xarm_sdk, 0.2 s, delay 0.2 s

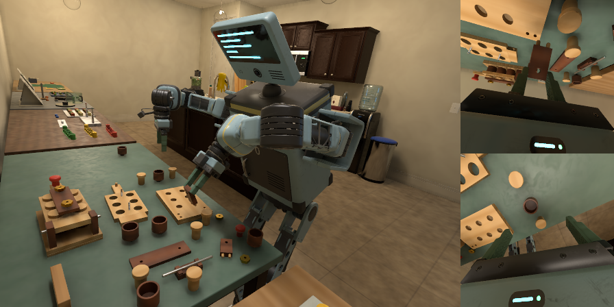R 352 -376 170, -1 0 -100, -28 -96 0, 110. L 425 -6 137, 63 -6 -77, 8 100 -1, 35. Base. Camera 831 620 512, -64 -71 -31, -76 64 10
right.set_servo_cartesian([352.3, -376.3, 170.4, 179.9, 0.4, -16.0])
right.set_gripper_position(850)
left.set_servo_cartesian([425.0, -6.2, 136.6, -179.4, 39.5, 175.9])
left.set_gripper_position(268)
base.move(0.0, 0.0, 0.0)

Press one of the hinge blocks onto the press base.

right.set_servo_cartesian([352.2, -375.9, 171.1, 179.9, 0.3, -16.0])
left.set_servo_cartesian([431.9, -32.0, 137.2, -179.1, 59.0, 174.7])
left.set_gripper_position(4)
base.move(-0.1, 0.0, 0.0)
